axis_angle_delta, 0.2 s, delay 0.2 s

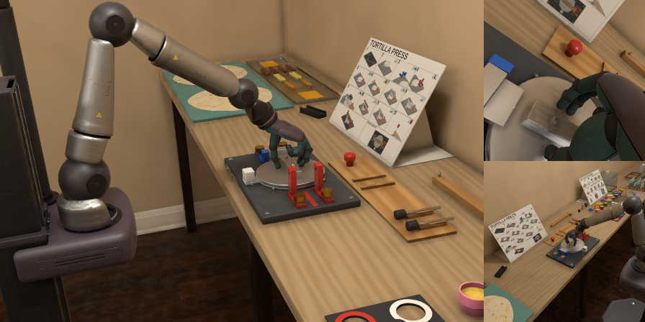R 576 80 54, 0 1 -100, 100 -5 0, 46, tips 15 16 125, 24 77 125, 7 78 126, -10 40 66, -22 39 60. Base. Camera 122 -1322 682, 21 90 -39, 96 -25 -7

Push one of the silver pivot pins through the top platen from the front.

position: 0.5 -1.5 6.1; rotation: 0.13 -0.02 -0.99 5.7; gripper: 4.1; thumb: 0.0 0.4 0.0; index: 0.0 -0.4 0.0; middle: -0.1 -0.4 0.0; ring: 0.0 0.0 0.0; little: 0.0 0.0 0.0
base: 0.0 0.0 0.0
